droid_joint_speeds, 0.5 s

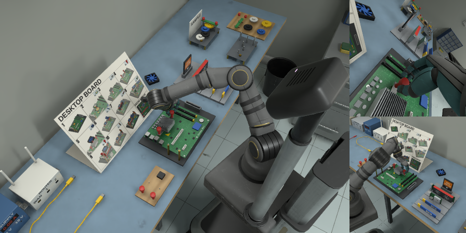R joints -158 -47 -115 96 -71 95 140, 477 86 75, 1 1 -100, 17 -98 -1, 18, tips 12 23 105, 20 53 106, 4 54 106. Torso joints 523. Base. Camera -167 651 1157, 45 -41 -79, -67 -74 0

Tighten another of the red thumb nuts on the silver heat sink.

[1.05, 0.02, 0.61, 0.71, -0.56, -1.16, -1.50, 0.67, 0.003, -0.006, 0.000, 0.000, 0.009, 0.000, 0.002, 0.006, -0.002, 0.000, 0.000, 0.000, 0.000]
